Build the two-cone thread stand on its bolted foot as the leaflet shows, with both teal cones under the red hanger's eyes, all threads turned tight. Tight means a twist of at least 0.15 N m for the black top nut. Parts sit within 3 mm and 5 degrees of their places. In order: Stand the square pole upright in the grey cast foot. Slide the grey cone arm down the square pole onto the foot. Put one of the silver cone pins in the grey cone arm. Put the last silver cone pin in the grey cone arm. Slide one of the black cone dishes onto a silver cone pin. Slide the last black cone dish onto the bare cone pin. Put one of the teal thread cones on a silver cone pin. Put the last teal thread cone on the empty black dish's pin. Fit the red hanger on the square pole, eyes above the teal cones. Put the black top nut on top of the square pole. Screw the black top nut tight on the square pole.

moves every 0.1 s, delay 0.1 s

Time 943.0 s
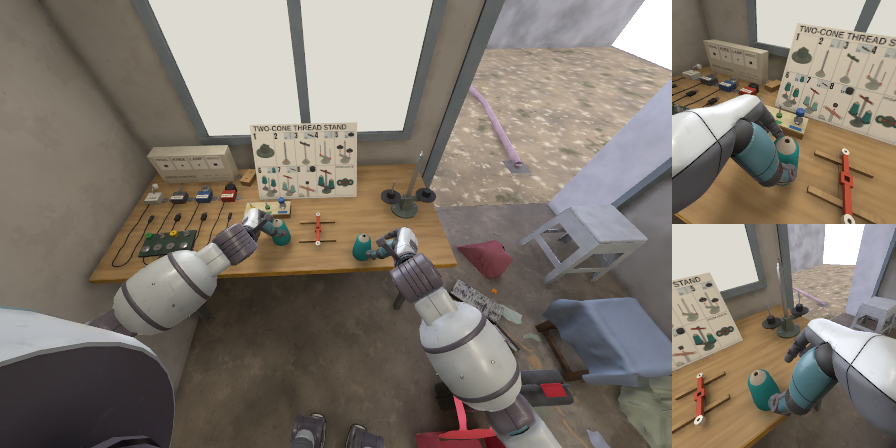C551 R534658355456579543570500572044t521514653i521602655m509555593e598651219 L446666381547579539564500423029t521476653i522408655m508446593e362625251

Lt501487497i502514497m500500496
Lt501485497i502515497m500500496
Lm500500496
Lm500500496
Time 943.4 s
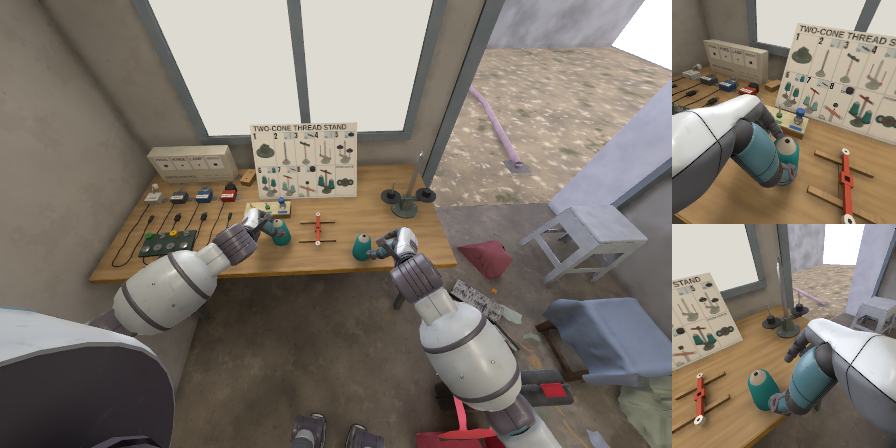C551 R534658355456579543570500572044t521514653i521602655m509555593e598651218 L446666381547579539564500423027t521476653i522410654m508446587e362625251

Lm500500496
L500490500
L500474500m500500496e491489508
L499461501
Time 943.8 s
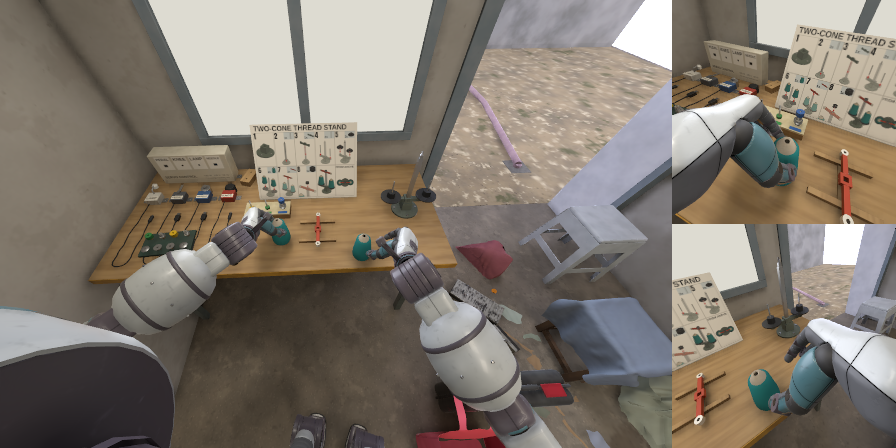C551 R534658354456579543570500572044t521514653i521602655m509555593e598651218 L446663380547579539564500423027t521476653i522410654m508446583e362625251

L499458501
L500463500m500499498
L500470500e492488511
L500480500
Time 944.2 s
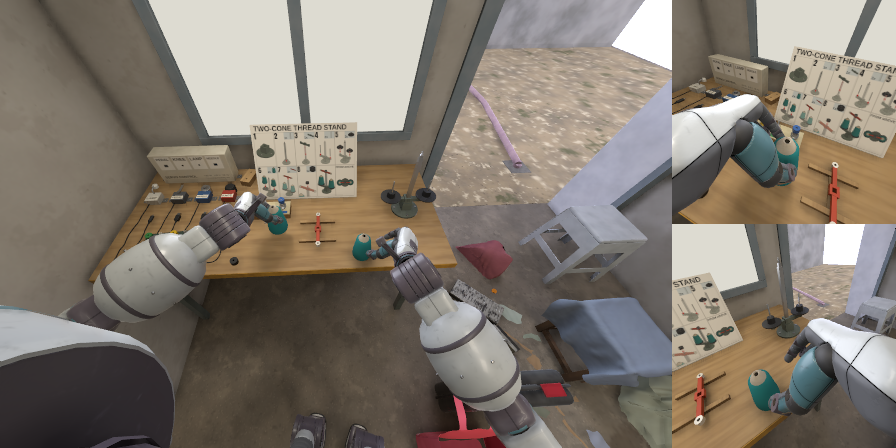C551 R534658355456579543570500572044t521514653i521602655m509555593e598651219 L446647381547579539564500423028t521476653i522410654m508445579e358620255

L500491500
hold
hold
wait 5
R492509508
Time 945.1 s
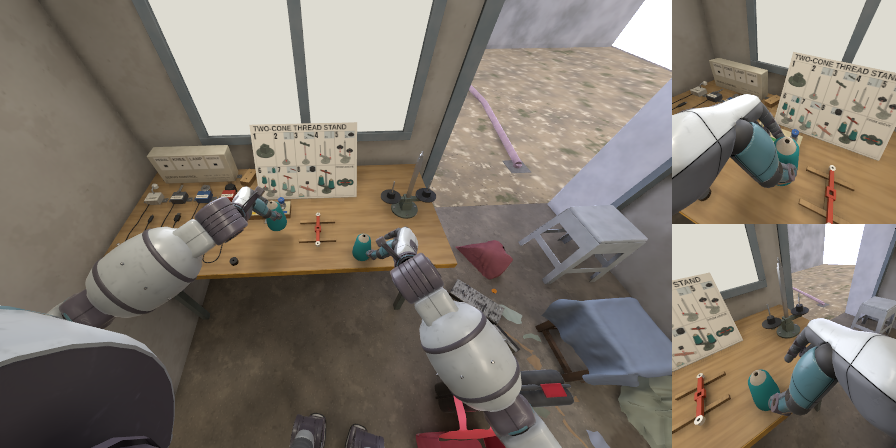C551 R534658354456579543570500572044t521514653i521602655m509555593e598651218 L446644381547579539564500423028t521476653i522410654m508445579e356617257

R483518516
R479521519e479507515
R482518518500501499500e482505514
R486515514e485504511
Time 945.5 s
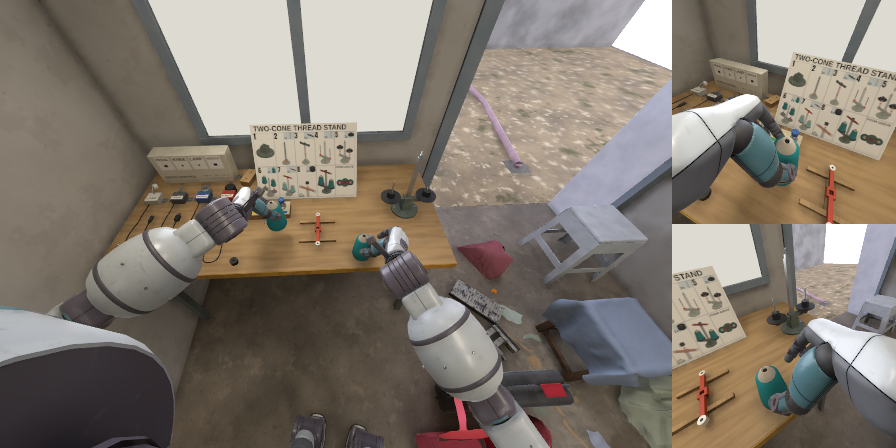C551 R528664360456579543570500572044t521514653i521602655m509555593e592653222 L446644381547579539564500423028t521476653i522410654m508445579e356617257

R490511510e489503508
R494507505
hold
hold
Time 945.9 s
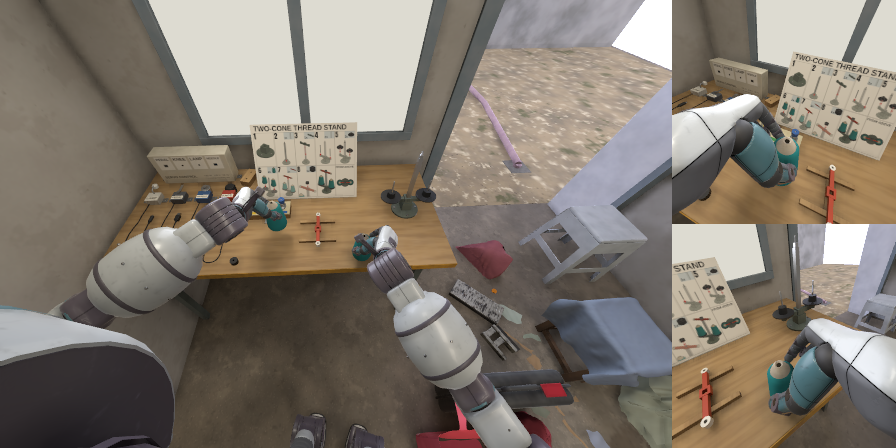C551 R523669364456579543570500571044t521514653i521602655m509555593e588654226 L446644381547579539564500423028t521476653i522410654m508445579e356617257

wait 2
Rt500503500i500499500
Rt500506500i500496500
Rt500506500
Rt500505500i500495500
Rt500504500i501495500
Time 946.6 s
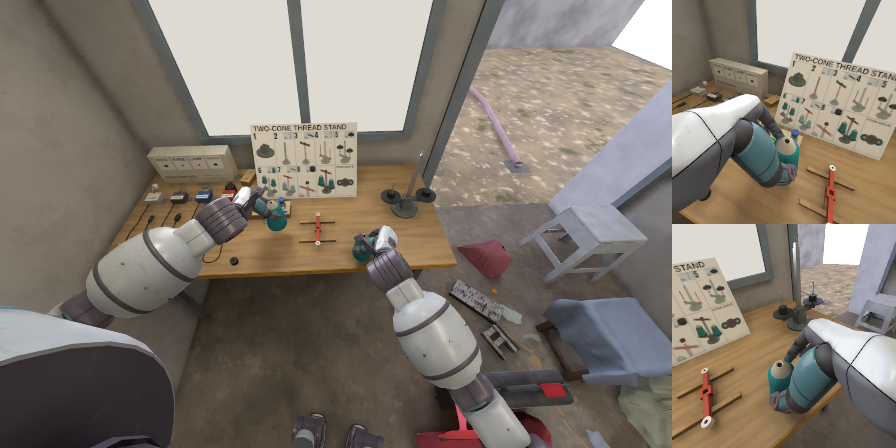C551 R523669365456579543570500571038t521518653i521599655m509555593e587654226 L446644381547579539564500423028t521476653i522410654m508445579e356617258

Rt500503500i501494500
Rt500503500i501494500
Rt500499500i500494500
Rt500498500i500494500
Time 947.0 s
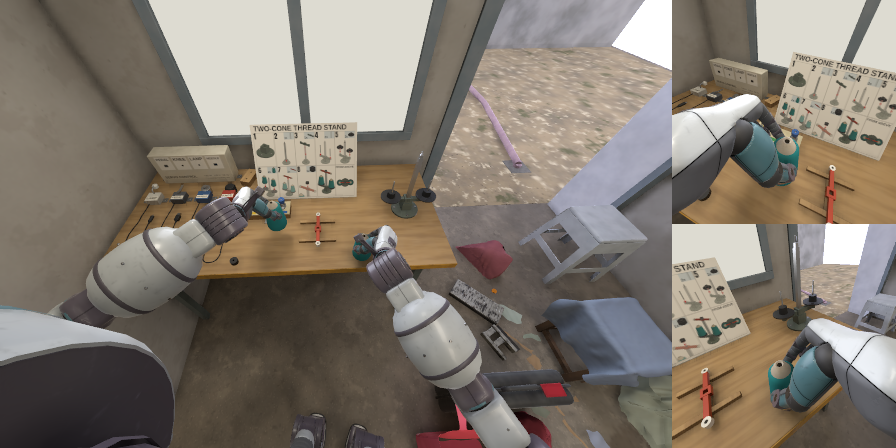C551 R523669364456579543570500571031t521522653i522592655m509555593e587654226 L446644381547579539564500423028t521476653i522410654m508445579e356617258

Rt500504500i500495499m500500499
Rt501512499i501491498m500499496
Rt501517497i502488497
Ri502487497m500500496
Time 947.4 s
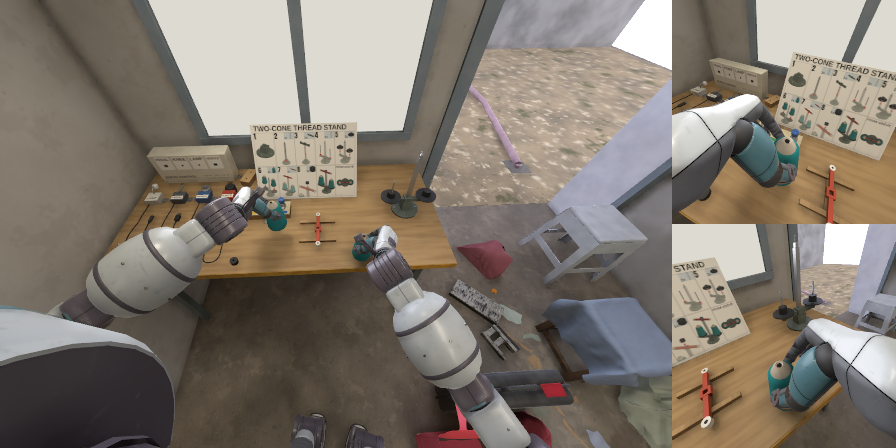C551 R523669364456579543570500571029t521522653i522589655m509554590e587654226 L446644381547579539564500423028t521476653i522410654m508445579e356617257

Rt501516497i502485497m500500496
Rt501515498m500500496 L500499500
Rm500500496
hold
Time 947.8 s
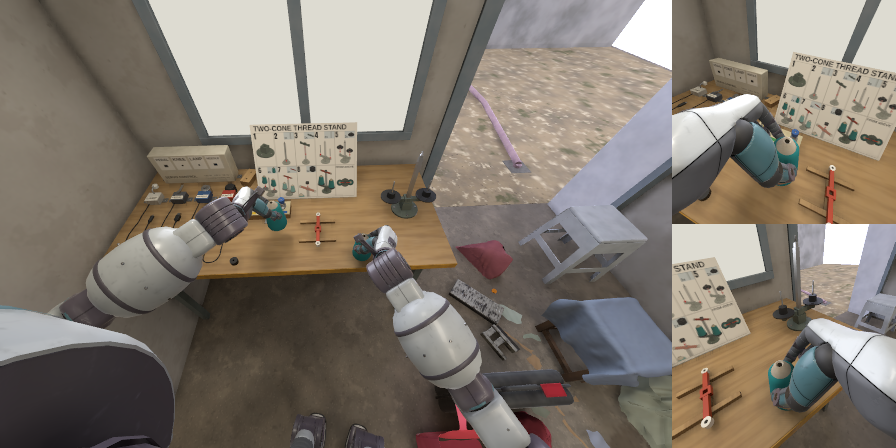C551 R523669364456579543570500571028t521523653i522589655m509554585e587654226 L446644381547579539564500423028t521476653i522410654m508445579e356617258

Rm500500496
hold
Rm500500497
R500499499m500501498
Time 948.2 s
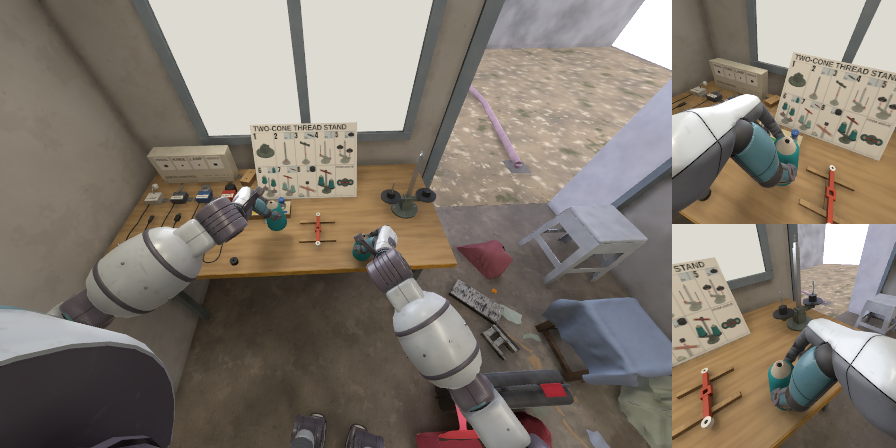C551 R523669365456579543570500571028t521523653i522590655m509554581e587654226 L446644381547579539564500423028t521476653i522410654m508445579e356617258

hold
hold
hold
R500484500 L515496505500501500500
R503469501 L531493511500502500500
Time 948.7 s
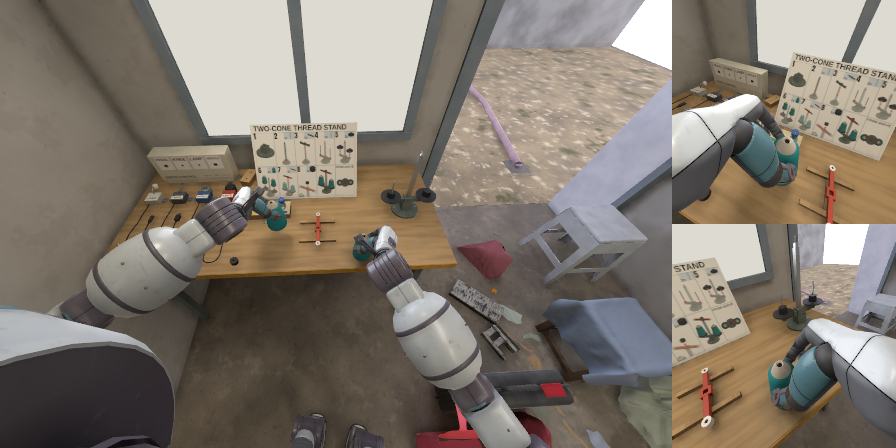C551 R523669364456579543570500571029t521523653i522589655m509555580e587654226 L446644381547579539564500423028t521476653i522410654m508445579e356617258

R515462509e512493517 L544489516500503500500t502485498m500499500
R530467516e522489520 L551489518500504500500
R543471523e529485520 L556488520500504500500
R549478526e531484518 L557488520500504500500
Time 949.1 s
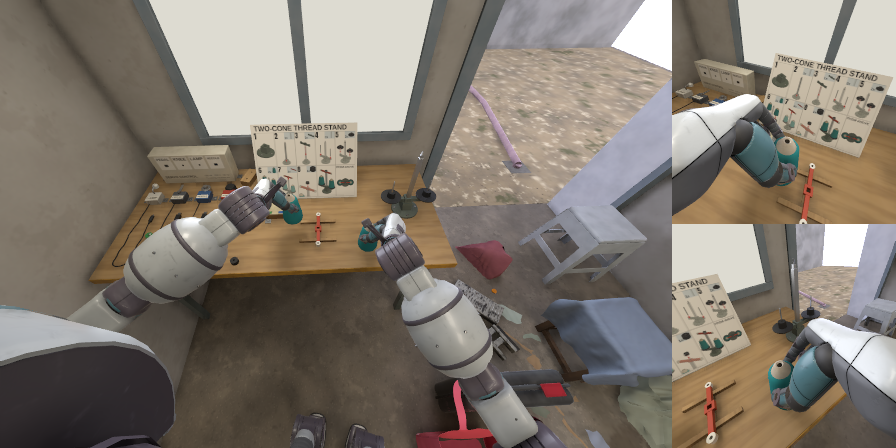C551 R529655368457579544571499571029t521523653i522589655m509555580e592652232 L462640387549579537561500420028t522476653i522410654m508444579e369626270

R551480528e531482517 L557486520500504500500
R551481527e530482516 L556487519500504500500
R551480527e529481515 L556486520500504500500
R551481526e527481515 L556487520500504500500
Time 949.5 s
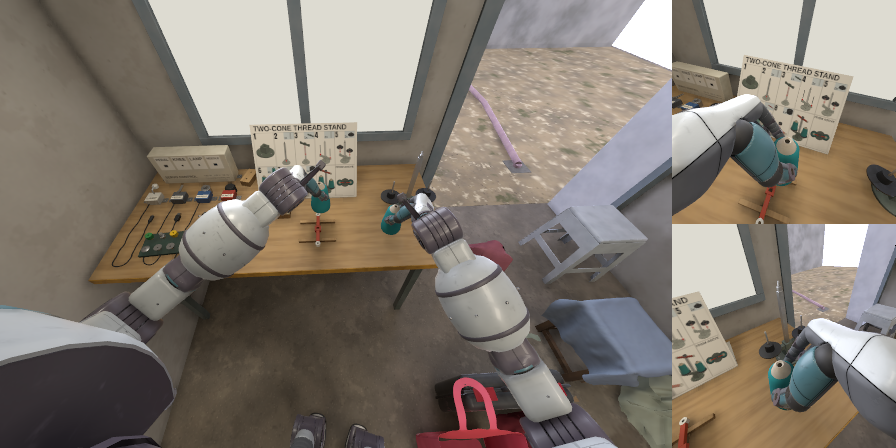C551 R550646379456579543570500571029t521523653i522589655m509555580e604645240 L486635395550579534556500417028t522476653i522410654m508444579e389633286

R550480527e525480515 L556486520501504500500
R551481527e523479515 L555488519501504500500
R550480527e522479516 L552487518500504499500
R549480526e520479516 L548488516500503499500
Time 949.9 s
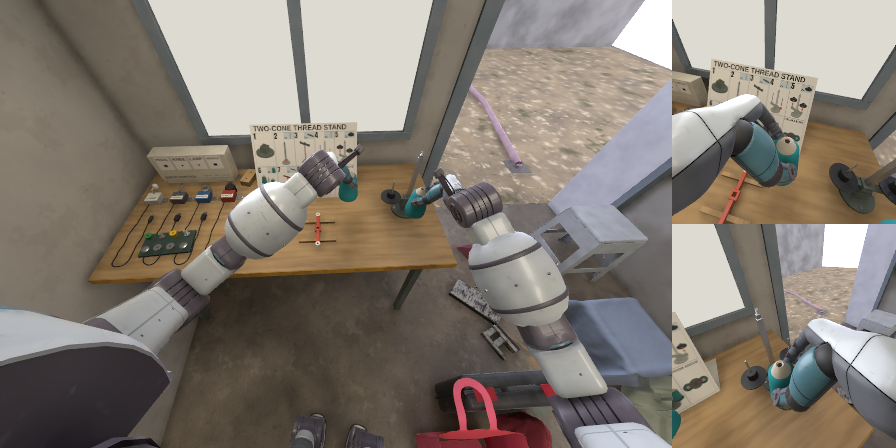C551 R571638391456579543570500571029t521523653i522589655m509555580e615636246 L510630404552580531551500414028t522476653i522410654m508444579e409633301

R547483524500500500500e517480515 L541492513500503500500
R543483523e515481514 L534491512501503500500
R537485519 L526493509
R530489516 L519496507500501499500
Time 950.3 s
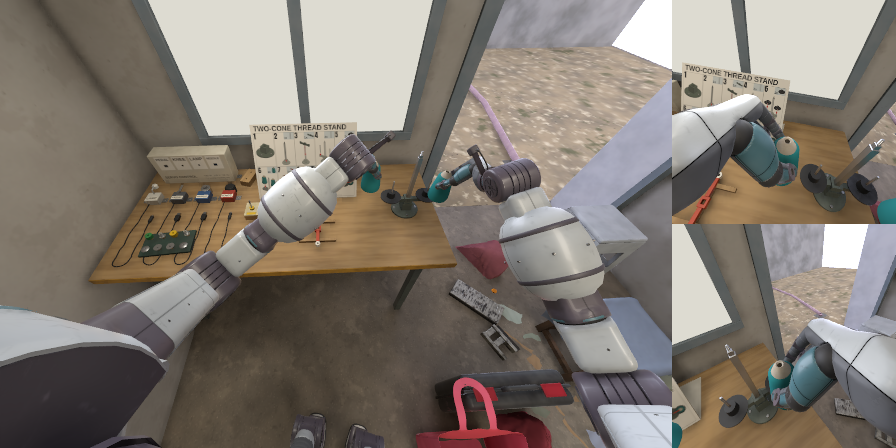C551 R591631402456579543570500572029t521523653i522589655m509555580e622627253 L528626410553580529547500412028t522476653i522410654m508444579e425631310

R524489513 L511496504
R518492510
R510496505
Rt503515498m500501499
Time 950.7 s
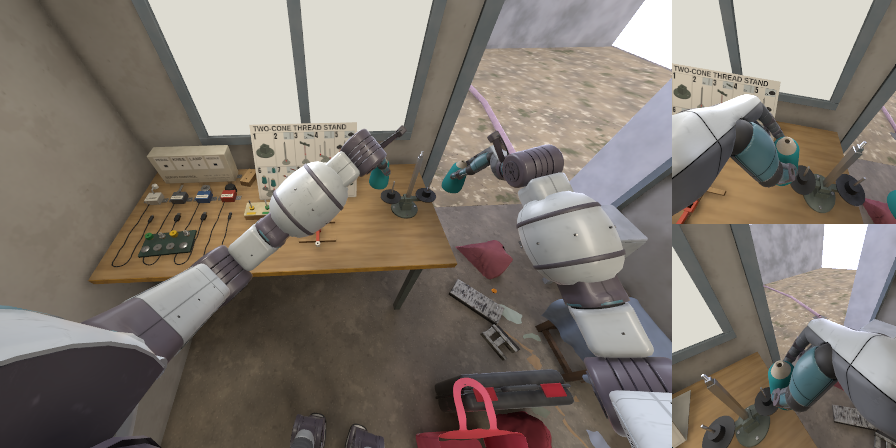C551 R602627408456579543570501571029t521523653i522589655m509555580e625623257 L534624412554579528546500411028t522476653i522410654m508444579e430630313

hold
hold
L515500507
L531501515e528491514
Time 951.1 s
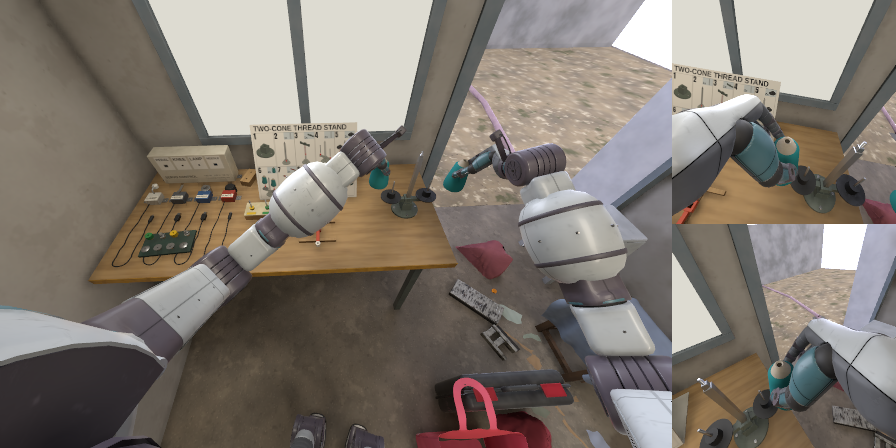C551 R603627408456579543570500571029t522523653i522589655m509556579e626622258 L533624412554579528546500411028t522476653i522410654m508444579e430630313

L541504520
L539511519
L526523511
L509530503500500500500
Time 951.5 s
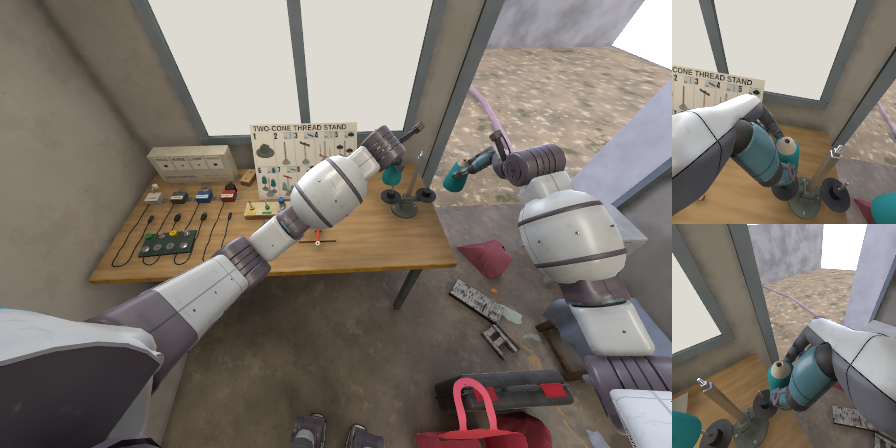C551 R603627408456579543570500571029t522523653i522589655m509556579e625622257 L548627420554579528546499411028t522476653i522410654m508444579e443627317

L499529499e498507493
L498521499
R500498500 L499511500
hold
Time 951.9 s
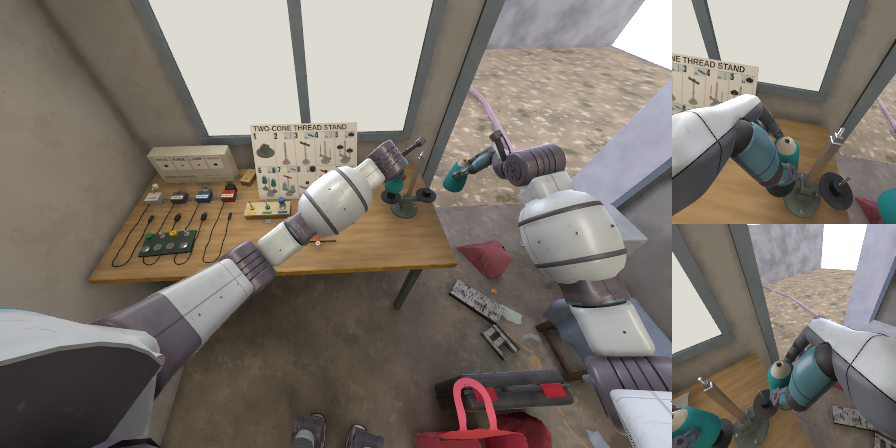C551 R603626408456579543570500571029t522523653i522589655m509556579e626622258 L550637421554579528546499411028t522476653i522410654m508444579e445629315

L501500500
hold
hold
hold
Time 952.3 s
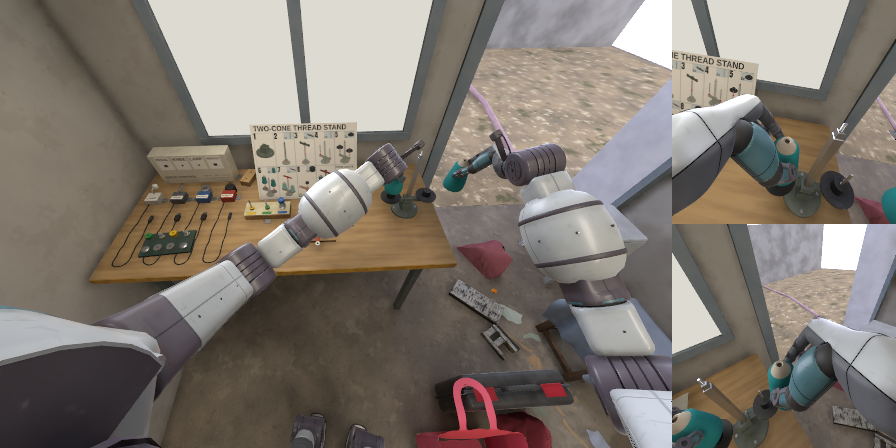C551 R603627408456579543570500571029t522523653i522589655m509556579e626622257 L550639421554579527546499411028t522476653i522410654m508444579e444629315

hold
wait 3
L500500500
L500502500
L500504500
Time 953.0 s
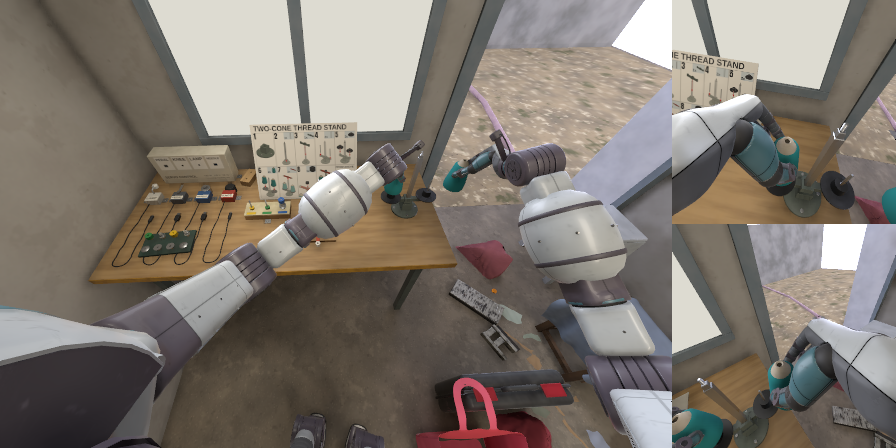C551 R603627408456579543570500571029t522523653i522589655m509556579e626622257 L550639421554579527546499411028t522476653i522410654m508444579e444629315

L500505500
L500505500
L500505499
L500505499
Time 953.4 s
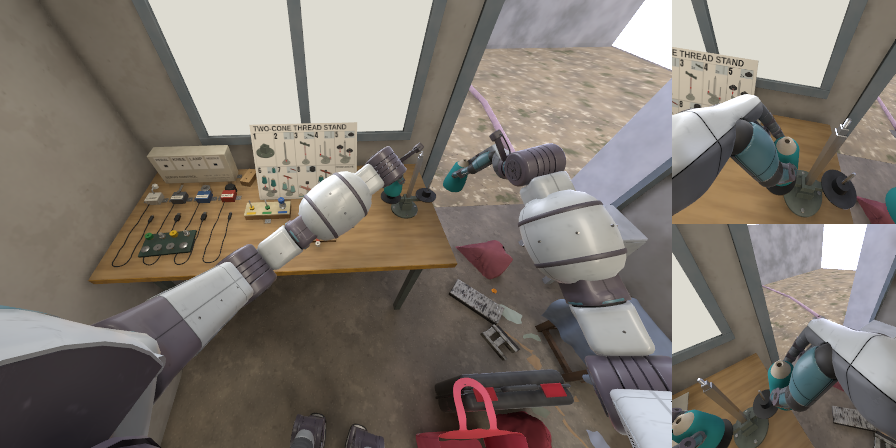C551 R603627408456579543570500571029t522523653i522589655m509556579e626622257 L550642421554579527546499411028t522476653i522410654m508444579e445630314

L500505500
Rt501515497 L499505500
L499506500
L499506500
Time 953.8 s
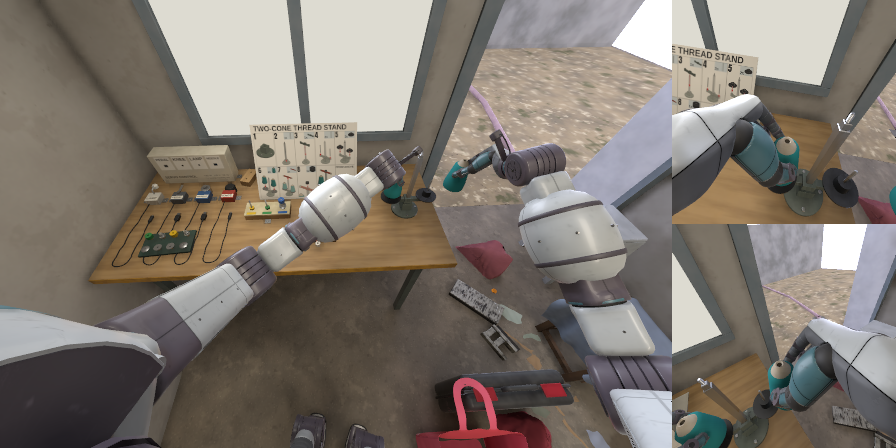C551 R603627408456579543570500571029t522523653i522590655m509556579e626622257 L550644421554579527546499411028t522476653i522410654m508444579e445631313

L500506499
L500505499
L500505500
L500505500
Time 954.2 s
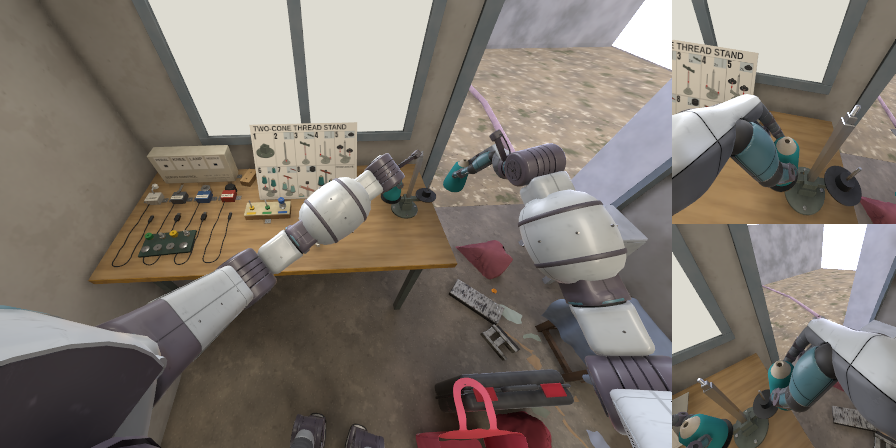C551 R603627408456579543570500571029t521523653i522590655m509556579e626622257 L550647421554579527546499411028t522476653i522410654m508444579e445632312

L500505500
L499506500
L500499500
hold
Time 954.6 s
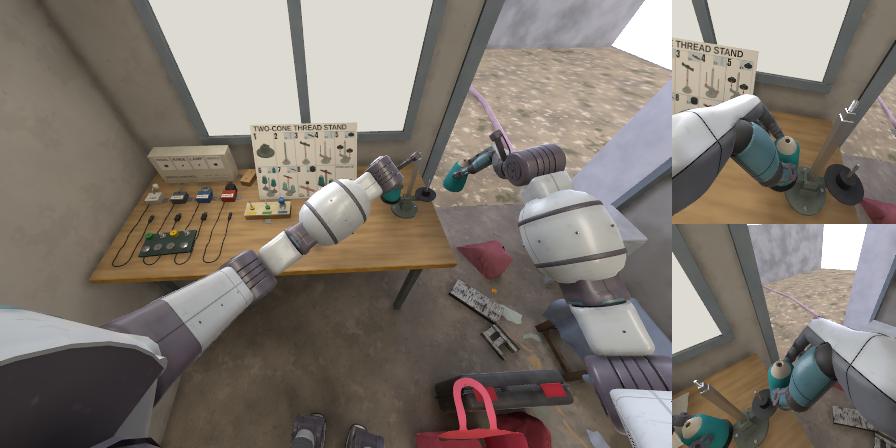C551 R603627408456579543570500571029t521523653i522590655m509556579e626622258 L550648421555579528546500411028t523476653i522410654m508444579e445632312

hold
hold
hold
hold
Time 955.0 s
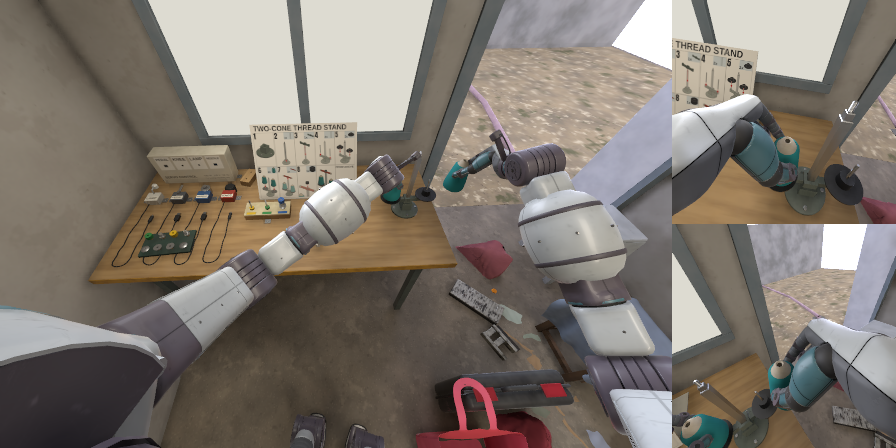C551 R603627408456579543570500571029t521523653i522590655m509556579e626622257 L550648421554579527546499411028t522476653i522410654m508444579e445632312

Lt500489498i501511498
L500500500t500496500i500504500
Lt500501500i500499500
hold
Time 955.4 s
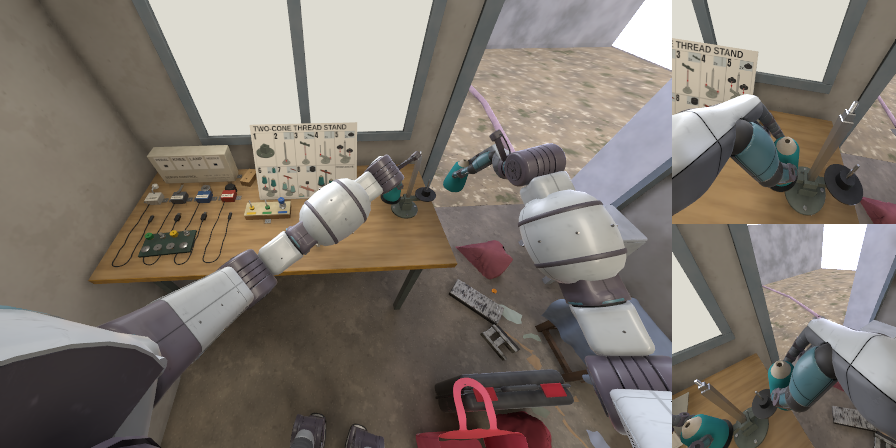C551 R603627408456579543570500571029t521523653i522590655m509556579e626622258 L550648421554579528546499411030t522476654i522409655m508444579e445632312

Lt500501500i500499500
R500499500
Lt500503500i500497500
Lt500506500i500493500m500501504
Lt500508500i500491500m500502508
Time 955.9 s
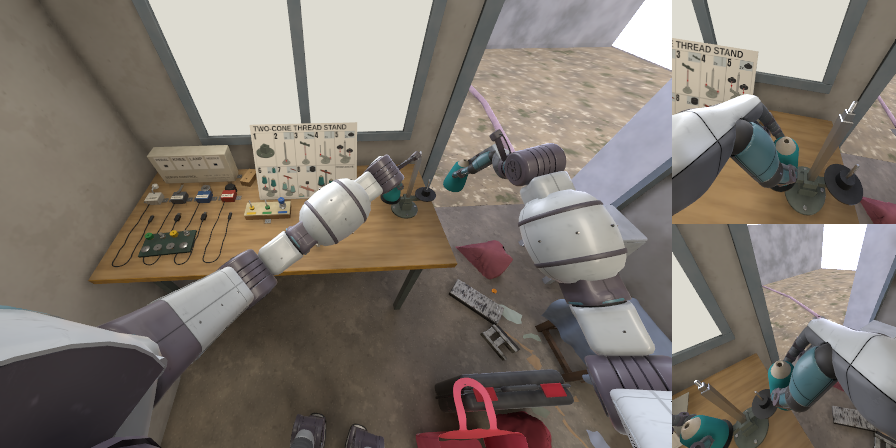C551 R603626408456579543570500571029t521523653i522590655m509556579e626622258 L550648421554579527546499411034t522479654i522406655m508444579e445632312

Lm500502509
Lm500500508
Lm500500506
L499499499t499500500
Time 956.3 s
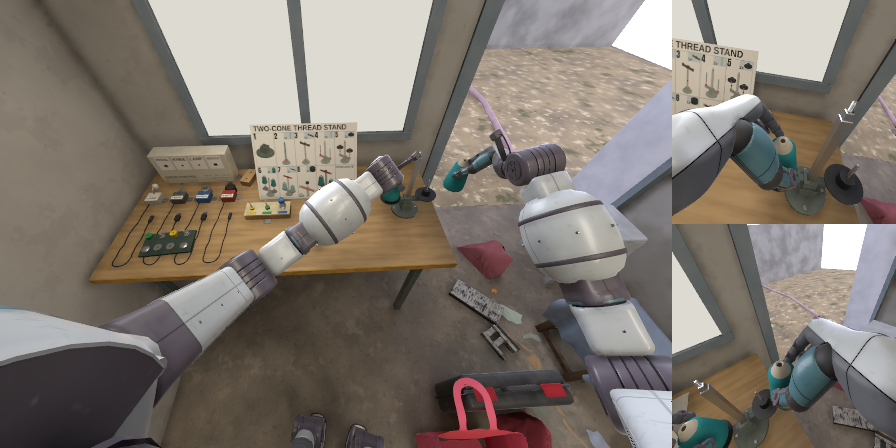C551 R603626408456579543570500571029t521523653i522590655m509556579e626622258 L550648421554579527546499411044t522486654i522398655m508446590e445632312

L493493496m500500503
L486485493
L480478490
L476476489
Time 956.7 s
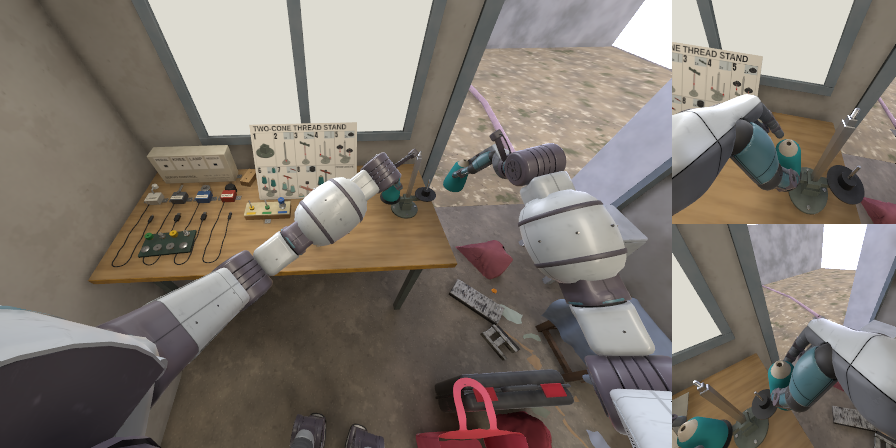C551 R603626408456579543570500571029t521523653i522590655m509556579e626622257 L546643419554579528546500411044t521486654i522398655m508446593e442632311

L478478489e479498500
L482481491
L490489495
hold
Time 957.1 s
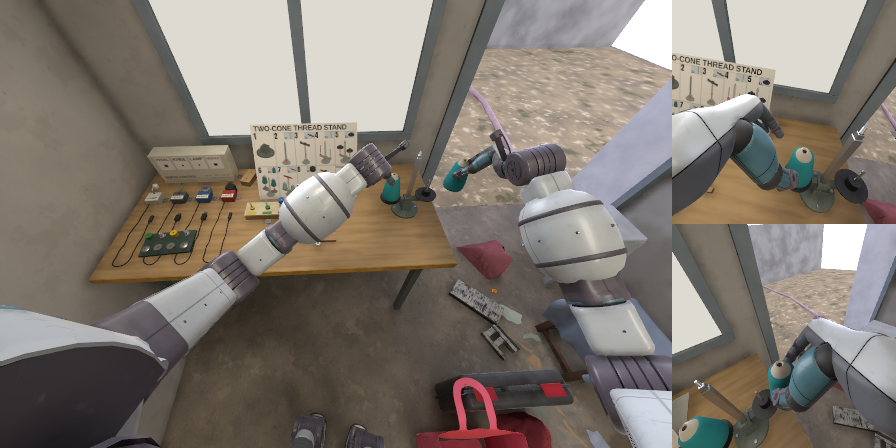C551 R603626408456579543570500571029t521523653i522590655m509556579e626622258 L538634415554579528546500411044t521486654i522398655m508446593e434632311

L500500500
hold
hold
hold
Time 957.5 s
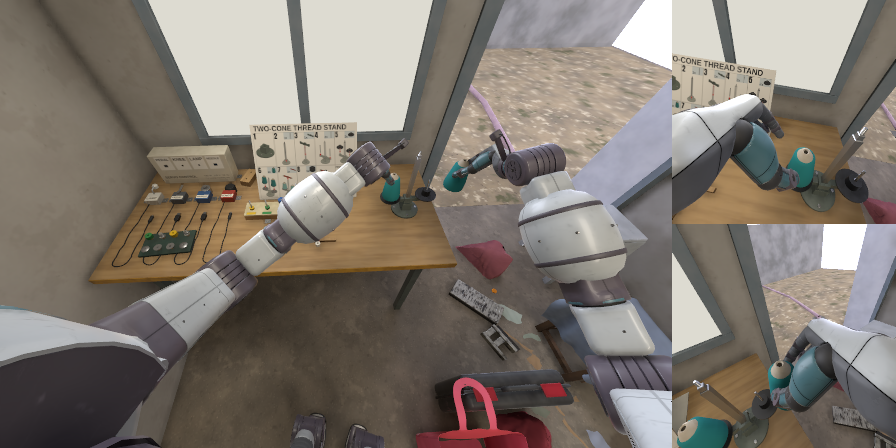C551 R603626408456579543570500571029t521523653i522590655m509556579e626622258 L538634414554579528546499411044t521486654i522398655m508446593e433632311

R490499509
R480498519
R472498527
R470500528
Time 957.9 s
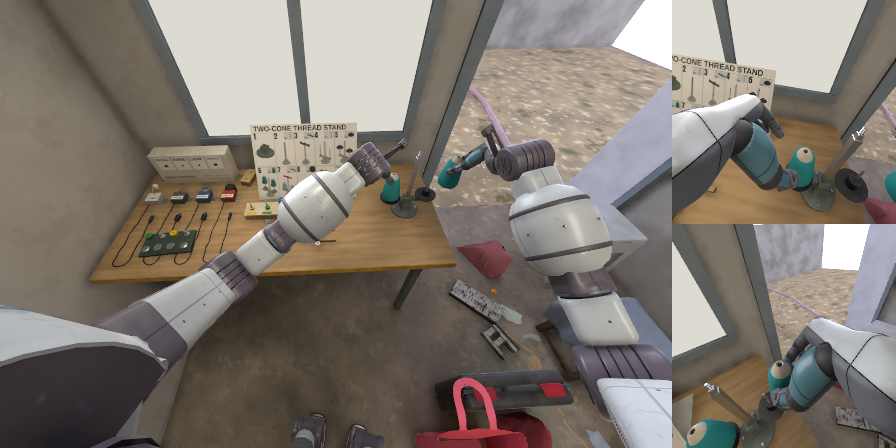C551 R597626413456579543570500571029t521523653i522590655m509556579e622623262 L537634414554579528546500411044t521486654i522398655m508446593e433632311

R476509522
R485521513
R494527505
R499525501e496507495
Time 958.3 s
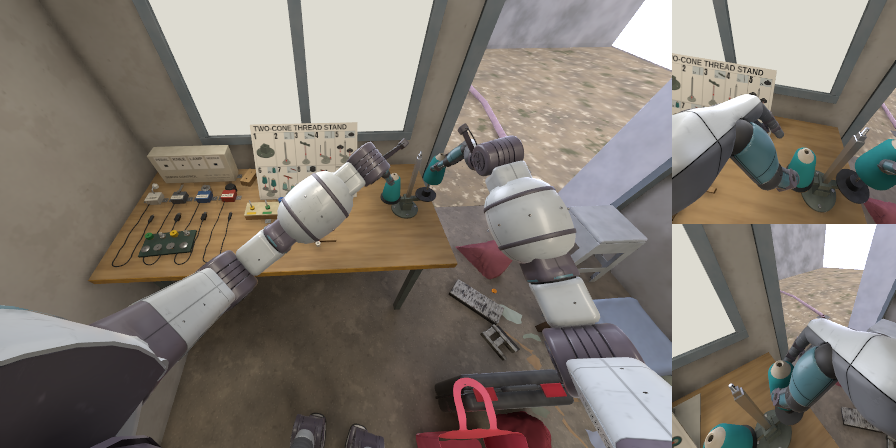C551 R589632421456579543570501571029t521523653i522590655m509556579e615624270 L538634414554579527546499411044t521486654i522398655m508446593e433632311

R500520500e499504494
R500516500
R500509499
hold
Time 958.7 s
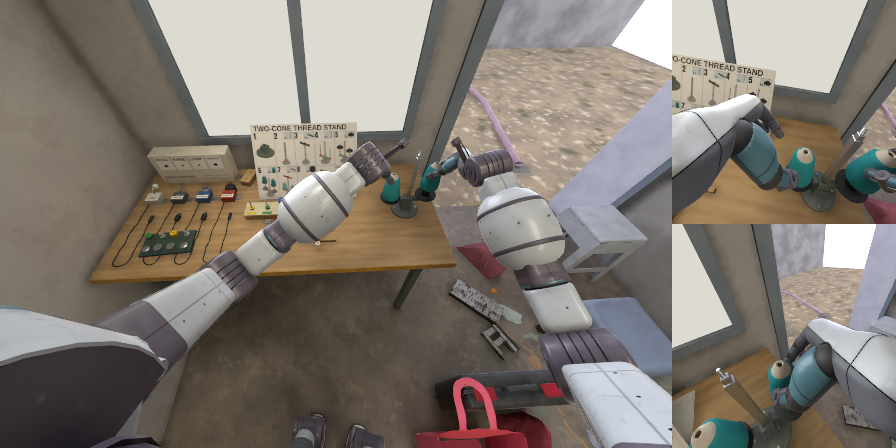C551 R589640422456579543570500571029t521523653i522590655m509556579e613627269 L538634415554579528546499411044t521486654i522398655m508446593e433632311

hold
hold
hold
hold
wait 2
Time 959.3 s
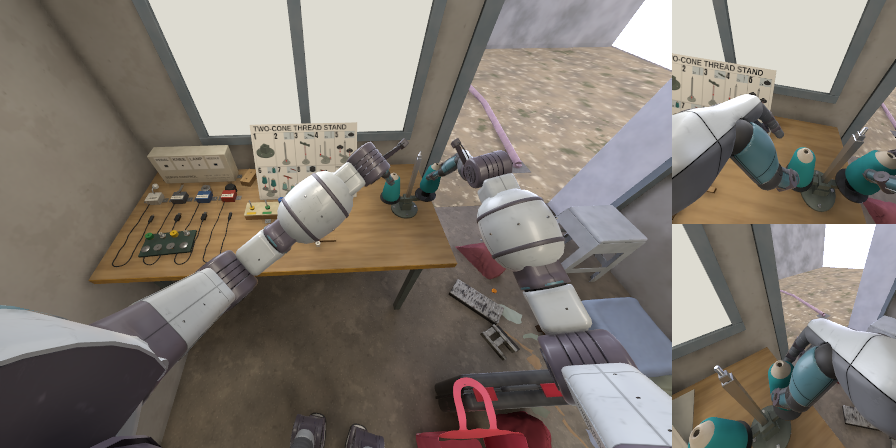C551 R589640421456579543570500571029t521523653i522590655m509556579e613627268 L538634414554579528546499411044t521486654i522398655m508446593e433632311

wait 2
R500500501
R499501501
R499503500
R500505500
R500506500
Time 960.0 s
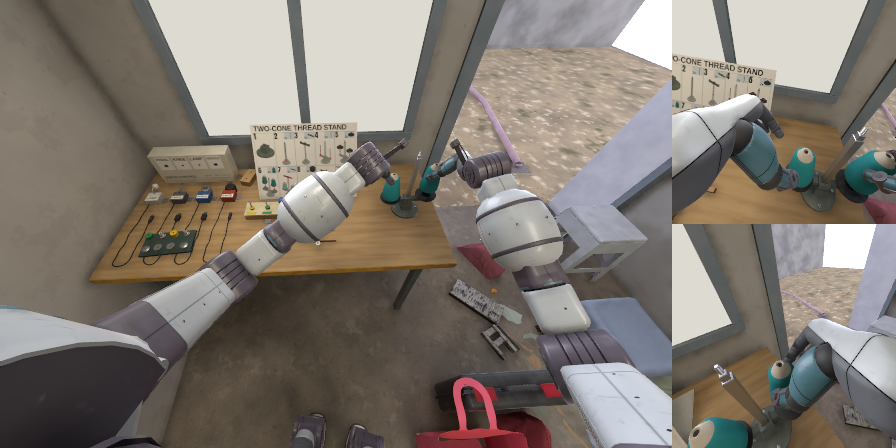C551 R588641422456579543570500571029t521523653i522590655m509556579e612627268 L538634414554579528546499411044t521486654i522398655m508446593e433632311

R500505500
R500505500
R500505500
R500505500
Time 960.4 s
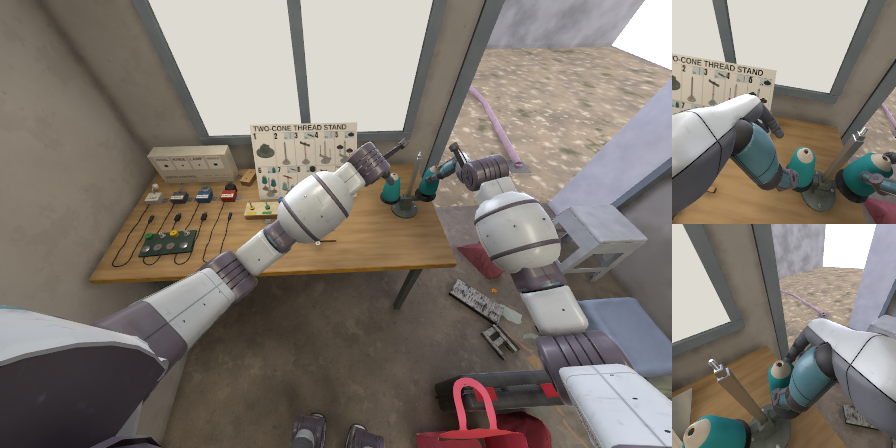C551 R588644422456579543570500571029t521523653i522590655m509556579e612628268 L538634414554579528546499411044t521486654i522398655m508446593e433632311

R501506500
R501505500
R501505499
R501505499
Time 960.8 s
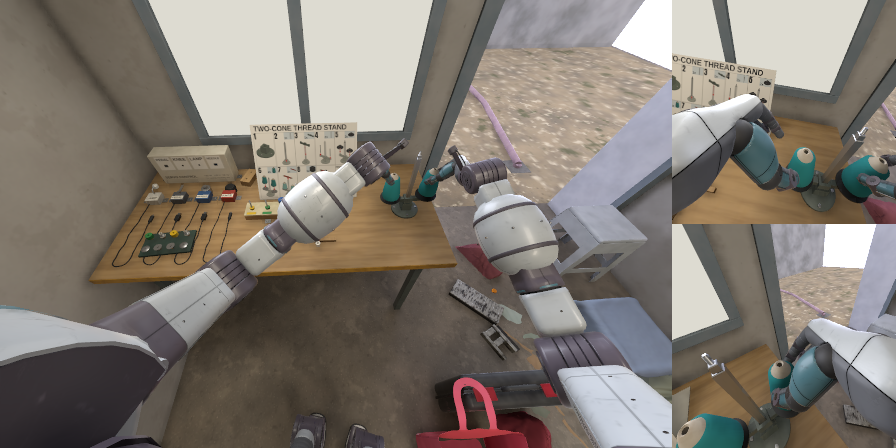C551 R589646422456579543570500571029t521523653i522590655m509556579e611628267 L538634414554579527546499411044t521486654i522398655m508446593e433632311

R501506500
R501506500
R501505500
R501506500
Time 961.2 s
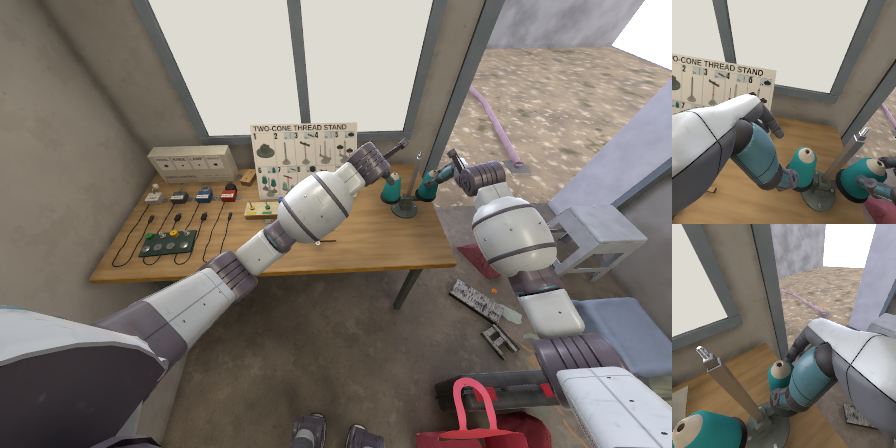C551 R589649422456579543570500571029t521523653i522590655m509556579e611629267 L538634414554579528546499411044t521486654i522398655m508446593e433632311

R500505500
R500506499
R500499500
hold
